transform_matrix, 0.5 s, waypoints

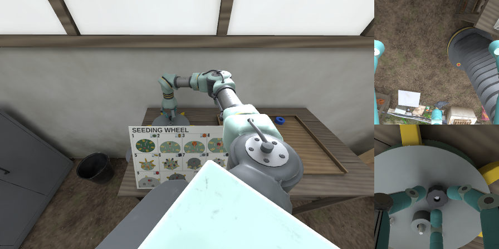R 546 -460 894, 0 0 -100, -81 -58 0, 34, tips 0 -25 147, 22 12 147, -22 12 147. L 496 189 1209, 0 0 -100, 0 -100 0, 142, tips 0 82 147, 71 -41 147, -71 -41 147. Base. Head -50 46. Camera 79 -63 1445, 44 -53 -72, -77 -64 0
right matrix: 0.581 -0.814 0.000 0.546 -0.814 -0.581 0.000 -0.460 0.000 0.000 -1.000 0.894; gripper: 0.034; thumb: 0.000 -0.025 0.147; index: 0.022 0.012 0.147; middle: -0.022 0.012 0.147
left matrix: 1.000 0.000 -0.001 0.496 0.000 -1.000 0.001 0.189 -0.001 -0.001 -1.000 1.209; gripper: 0.142; thumb: 0.000 0.082 0.147; index: 0.071 -0.041 0.147; middle: -0.071 -0.041 0.147
base: 0.000 0.000 0.000
head: -0.873 0.802

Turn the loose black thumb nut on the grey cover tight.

right matrix: 0.905 0.425 -0.008 0.545 0.425 -0.905 0.004 -0.459 -0.006 -0.007 -1.000 0.892; index: 0.022 0.013 0.147; middle: -0.021 0.012 0.147
left matrix: 1.000 0.000 -0.002 0.496 0.000 -1.000 0.000 0.189 -0.002 0.000 -1.000 1.209
